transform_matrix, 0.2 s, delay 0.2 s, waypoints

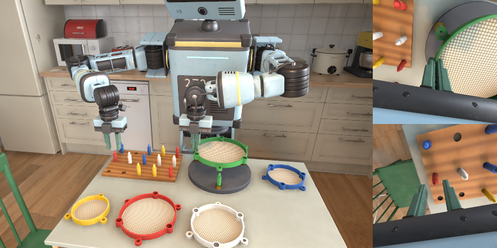R 376 -341 190, 0 0 -100, -2 100 0, 30. L 387 -17 217, 0 0 -100, 6 100 0, 3. Base. Camera 1178 65 673, -90 -13 -41, -14 99 0
right matrix: -1.000 -0.018 -0.003 0.376 -0.018 1.000 0.002 -0.341 0.003 0.002 -1.000 0.190; gripper: 0.030
left matrix: -0.998 0.056 0.004 0.387 0.056 0.998 0.002 -0.017 -0.004 0.002 -1.000 0.217; gripper: 0.003
base: 0.000 0.000 0.000

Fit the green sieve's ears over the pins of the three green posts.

right matrix: -1.000 -0.014 0.002 0.376 -0.014 1.000 0.000 -0.340 -0.002 0.000 -1.000 0.191
left matrix: -0.998 0.056 0.003 0.387 0.056 0.998 0.002 -0.018 -0.003 0.003 -1.000 0.216; gripper: 0.000
